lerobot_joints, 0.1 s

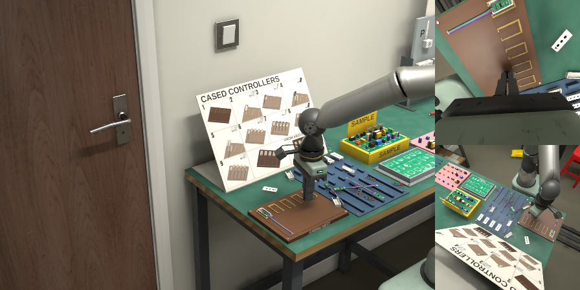R joints 1 7 35 116 -5 58 -38, 386 206 43, 1 0 -100, 96 -28 1, 4. Torso joints 283. Camera -548 1130 857, 74 -50 -45, -56 -83 -2
{"j1.pos": 1.2, "j2.pos": 6.9, "j3.pos": 34.6, "j4.pos": 116.1, "j5.pos": -5.2, "j6.pos": 58.0, "j7.pos": -37.8, "grip.pos": 3, "t1.pos": 282.9}

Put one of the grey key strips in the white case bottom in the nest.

{"j1.pos": -4.7, "j2.pos": 11.6, "j3.pos": 33.2, "j4.pos": 110.4, "j5.pos": -7.5, "j6.pos": 60.2, "j7.pos": -12.2, "grip.pos": 0, "t1.pos": 282.9}
